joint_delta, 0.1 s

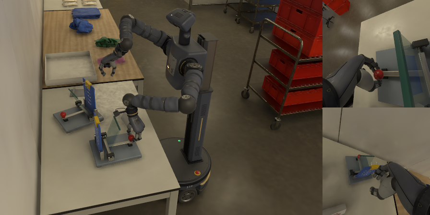R joints 121 3 -100 86 85 -94 104, 537 50 1113, 2 0 -100, 91 -42 2, 30, tips 15 24 124, 24 69 125, 6 69 125, -10 40 66, -21 39 60. L joints 90 64 -100 105 82 -97 162, 472 366 878, 18 -29 -94, 48 -81 34, 27, tips 14 -26 124, 24 -69 125, 6 -67 124, -10 -40 62, -21 -39 56. Torso joints 652. Base. Camera 784 1660 1986, -28 -78 -56, -95 31 5

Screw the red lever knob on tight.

R500499500499500500500501t500500500i500500500m500501500r500500500l500500500 L500503500503492503475485t505475491i498512497m500509496r500500497l500500498 B500500500
